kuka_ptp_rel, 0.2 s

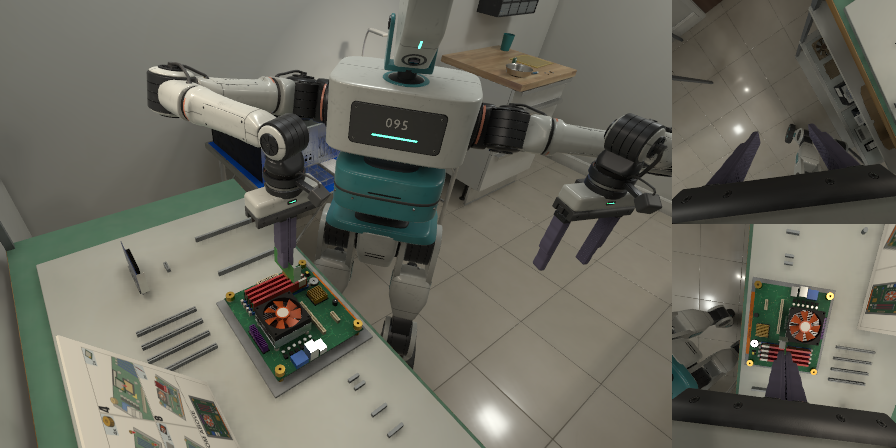R joints 107 40 -95 108 -76 92 18, 423 -156 163, 1 0 -100, 77 -64 0, 0. L joints 118 87 -92 128 108 -109 -109, 299 368 199, 0 0 -100, 45 -89 0, 90. Torso joints 362. Base. Camera 950 28 703, -77 -13 -63, -23 97 7

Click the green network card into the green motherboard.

R: PTP_REL {A1 -2.04, A2 -7.47, A3 -0.27, A4 -3.44, A5 -1.40, A6 -1.99, A7 3.80}
R: GRIP(0.4)
